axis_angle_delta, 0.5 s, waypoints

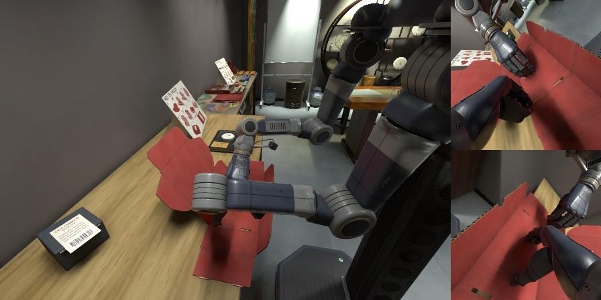R 429 28 815, 12 1 -99, -1 100 1, 92, tips 16 -7 124, 20 100 125, 4 98 125, -13 100 122, -27 99 105. L 469 188 847, 21 0 -98, 0 100 0, 2, tips 15 -36 124, 21 -51 125, 4 -55 126, -13 -58 122, -27 -58 109. Base. Camera 334 584 1317, 21 -84 -49, -97 -22 -4

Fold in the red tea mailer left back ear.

right position: -0.1 -0.2 -1.2; rotation: -0.62 0.67 0.40 0.7; gripper: 8.8; thumb: 0.0 0.3 0.0; index: 0.1 -0.1 0.0; middle: 0.0 0.1 0.0; ring: 0.0 0.0 0.0; little: 0.0 0.0 0.0
left position: -0.8 -0.8 -0.9; rotation: -0.06 0.63 0.78 0.2; gripper: 0.0; thumb: 0.5 -3.5 -1.8; index: -0.1 1.5 -0.9; middle: 0.1 1.1 -0.6; ring: 0.1 0.7 -0.3; little: 0.0 0.4 -0.1
